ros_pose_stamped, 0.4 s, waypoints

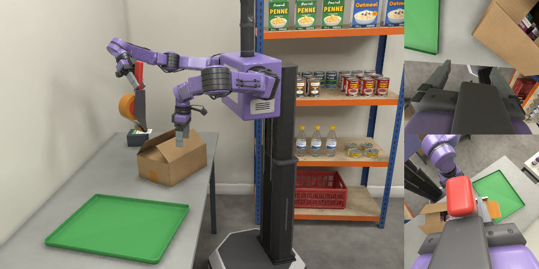R 532 -8 471, -34 62 -71, 76 62 17, 26. L 377 83 236, 8 -3 -100, -44 -90 0, 94. Base. Camera 594 1475 777, -20 -92 -35, -97 23 -4
right_pose: {position: {x: 0.5322, y: -0.0080, z: 0.4714}, orientation: {x: -0.366, y: -0.849, z: -0.233, w: 0.303}}
right_gripper: {position: 0.0262}
left_pose: {position: {x: 0.3772, y: 0.0825, z: 0.2363}, orientation: {x: 0.974, y: -0.224, z: 0.041, w: 0.007}}
left_gripper: {position: 0.0940}
base: {forward: 0.0000, left: 0.0000, turn_left: 0.000}

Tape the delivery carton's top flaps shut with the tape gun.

right_pose: {position: {x: 0.5319, y: -0.0083, z: 0.4727}, orientation: {x: -0.365, y: -0.849, z: -0.235, w: 0.302}}
right_gripper: {position: 0.0000}
left_pose: {position: {x: 0.3755, y: 0.0823, z: 0.2366}, orientation: {x: 0.974, y: -0.224, z: 0.043, w: 0.010}}
base: {forward: -0.0368, left: 0.0000, turn_left: 0.000}
